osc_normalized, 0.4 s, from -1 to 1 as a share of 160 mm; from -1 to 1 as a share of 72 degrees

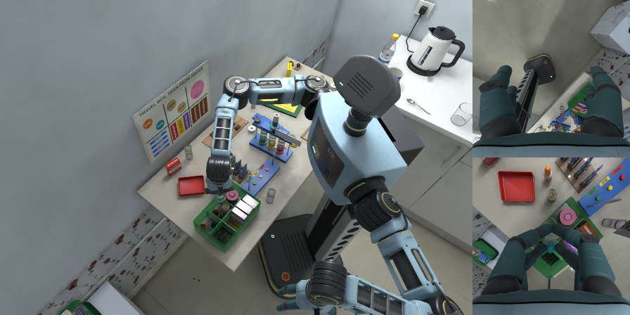R 458 -53 192, -3 -27 -96, -100 8 1, 0, tips 18 -5 130, 19 8 130, -19 13 131, -19 -15 131. L 323 401 318, 0 -1 -100, 94 -34 0, 112, tips 19 66 131, 19 -66 131, -19 -66 131, -19 66 131. Base. Camera 546 508 1190, -15 -55 -82, -97 24 1

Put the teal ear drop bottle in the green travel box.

[0.181, 0.237, -0.162, -0.002, -0.003, -0.020, 1.00, 0.000, 0.000, 0.000, 0.000, 0.000, 0.000, 0.000, 0.000, 0.000, 0.000, 0.000, 0.000, -0.002, 0.001, 0.000, 0.000, 0.000, 0.000, -1.00, 0.000, 0.000, 0.000, 0.000, 0.000, 0.000, 0.000, 0.000, 0.000, 0.000, 0.000, 0.000, 0.000, 0.000, 0.000]
